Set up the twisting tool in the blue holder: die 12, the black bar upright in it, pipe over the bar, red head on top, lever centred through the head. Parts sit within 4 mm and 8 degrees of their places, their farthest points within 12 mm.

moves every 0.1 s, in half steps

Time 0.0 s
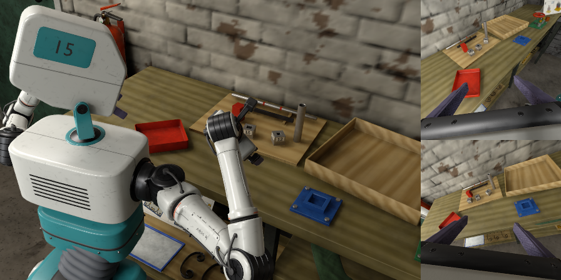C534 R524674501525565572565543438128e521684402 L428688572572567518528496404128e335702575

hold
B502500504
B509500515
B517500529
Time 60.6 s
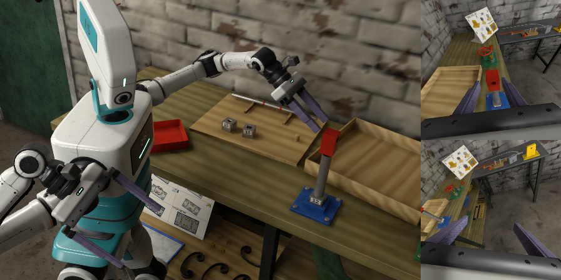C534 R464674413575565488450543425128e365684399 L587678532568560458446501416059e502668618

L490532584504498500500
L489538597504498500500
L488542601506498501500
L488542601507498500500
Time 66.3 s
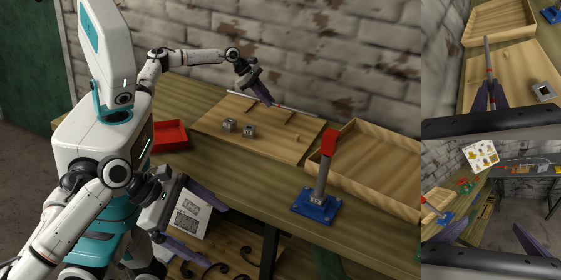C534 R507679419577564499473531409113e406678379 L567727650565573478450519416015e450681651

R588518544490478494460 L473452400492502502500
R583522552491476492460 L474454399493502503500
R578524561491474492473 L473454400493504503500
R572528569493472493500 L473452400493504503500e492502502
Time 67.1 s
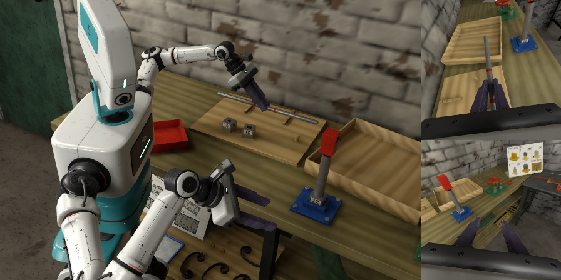C534 R540692449579556525516521404061e444693383 L555708607561574472448511415015e446680651

R561532588496470488500 L474454403493502503500
R562532586495470490500 L475454401494502501500
R562532586496470488500 L475454401494504501500
R561532588496470488500 L474454403493504503500
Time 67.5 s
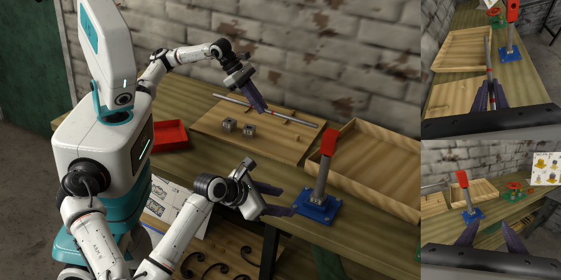C534 R554699469576551541539515409061e458700391 L549698586559574469447507415015e455681650

R561532588497470489500 L472454405493502503500
R562532586499470487500 L474454403494502501500e570488475
R562532586499470487500 L474456406494502501500
R560532585499472487500 L476460414496502502500
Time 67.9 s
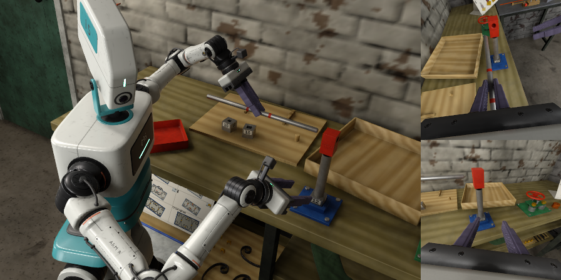C534 R567706488568546557560510420061e470706402 L544689566558574466447503415015e471679645

R560532585500472488500 L483470437496502502500
R560530585500472488500 L490480460
R560528585501472487500 L493490484497502501500
R559528582501474487500 L498494496
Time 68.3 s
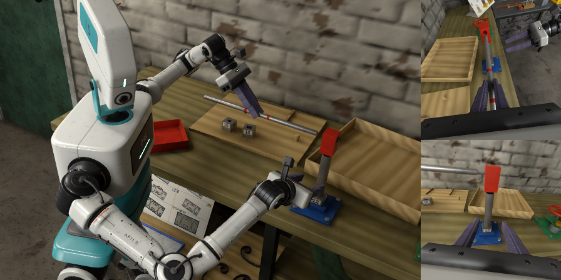C534 R580713507558541570576504435061e481709417 L542686558556575465446501416015e480676640

R555526577499478490500
R552520571500484493500
R548514563501492494500
R541510554502498497500
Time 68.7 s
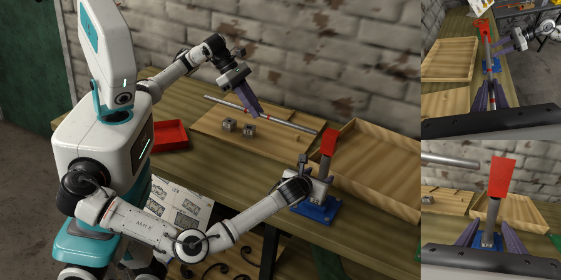C534 R591718523552538577583500444061e489708436 L542686558556575465446501416015e480677640

R530504538
R519500522
R512498507
hold
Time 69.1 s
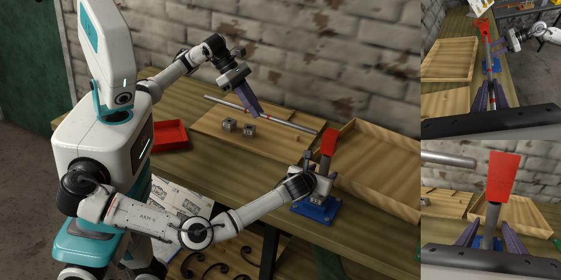C534 R595719528552538577583500444061e492706445 L542686558556575465446501416015e480677640

hold
hold
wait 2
R496500502500500500460 L501498498
R493502503500500500460 L505498496
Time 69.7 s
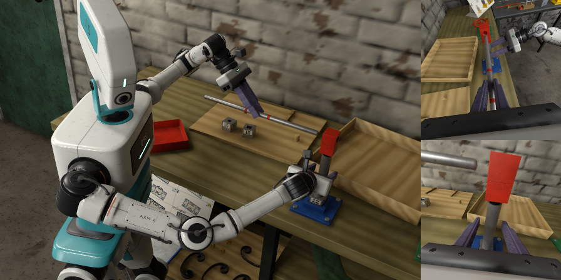C534 R594719528553537576582500443061e492706444 L542686558556575465446501416015e480677640

R494502501500500500460 L510498492
R498500499500500500460 L514498490
R500500500500500500462 L516498489
L516498489
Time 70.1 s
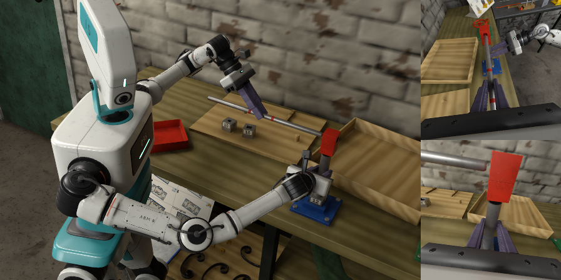C534 R594719528553537576582500443031e492706444 L545686556556575465446501416015e483676638

L516498489
L514498490
L509498494
L507498497
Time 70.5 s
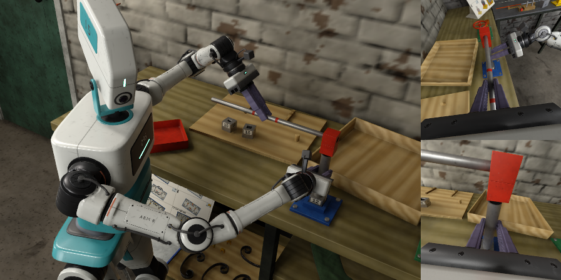C534 R594719528553537576582500443031e492706444 L548686554557574464446501416015e485676636

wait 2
R500500500
hold
L501498498
L510498492
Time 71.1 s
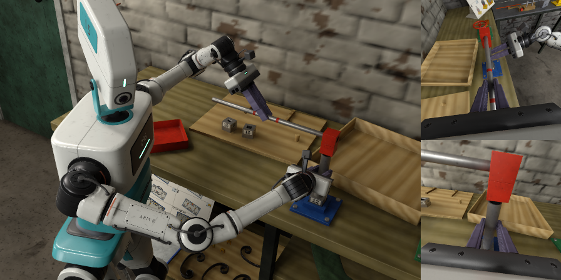C534 R594719528553537576582500443031e492706444 L549686554557574464446501416015e486676636

L521498485
L541498472
L559498462e544492459
L568498455e545488455
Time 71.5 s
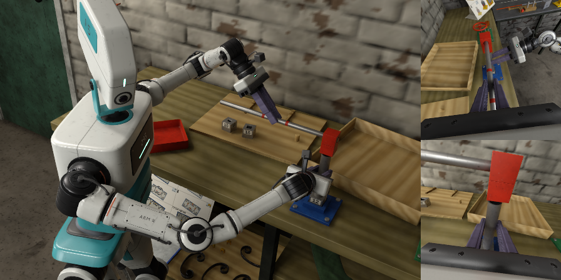C534 R594719528553537576582500443031e492706444 L557686548556575464446501416016e493675630

L572498453
L574498454
L574498454
L568498455
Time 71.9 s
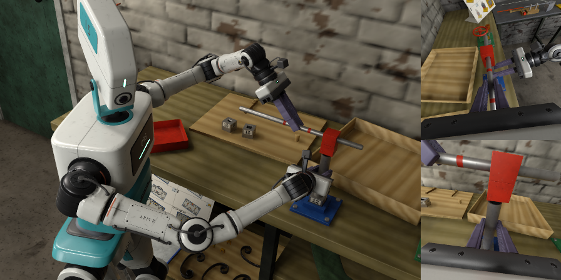C534 R594719528553537576582500443031e492706444 L573686538556575464446501416015e503674618

L563498459
L551498468
L535498477
L519498488
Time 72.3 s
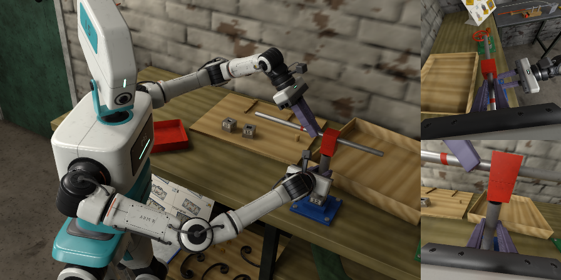C534 R594719528553537576582500443031e492706444 L585686531556575464446501416015e508672608

L509498494
L504498498
hold
hold
L500500500500500500512
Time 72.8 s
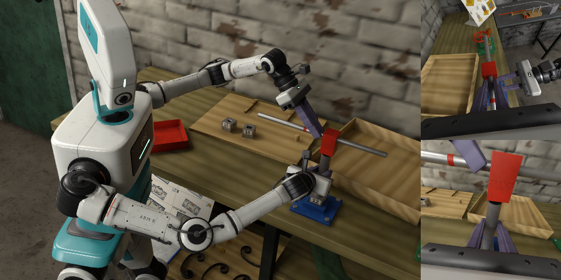C534 R594719528553537576582500443031e492706444 L586686530556574465446501416015e509672607

hold
hold
hold
hold
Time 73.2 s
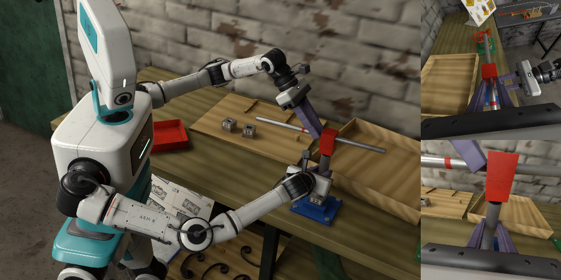C534 R594719528553537576582500443031e492706444 L586686530557574464446501416027e509672607

hold
L495502504
L489504507
L480506513
L472508518
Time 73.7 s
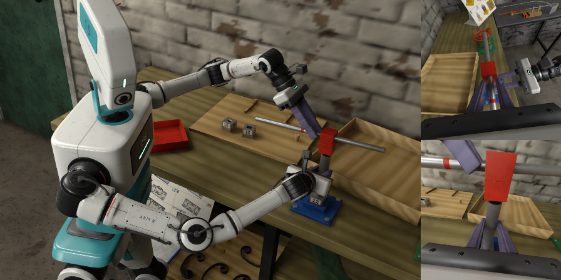C534 R594719528553537576582500443031e492706444 L583686531557574465446501416027e508673609

L469508519
L471506520
L479506515
L486504508
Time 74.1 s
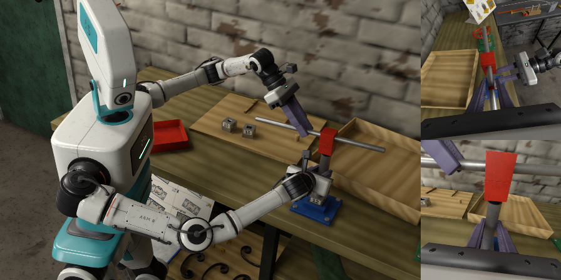C534 R594719528553537576582500443031e492706444 L578688535557574465446501416027e505675615

L493502503
hold
hold
L500500500500500500472
hold
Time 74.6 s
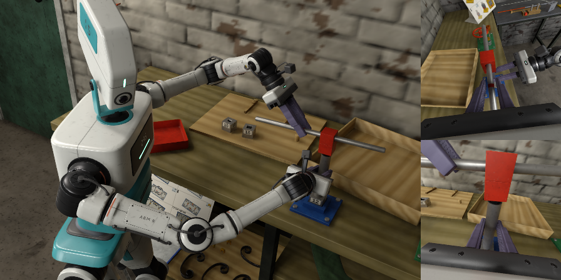C534 R594719528553537576582500443031e492706444 L577688536557574465446501416027e504675616

hold
hold
hold
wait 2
L500498500501500503500
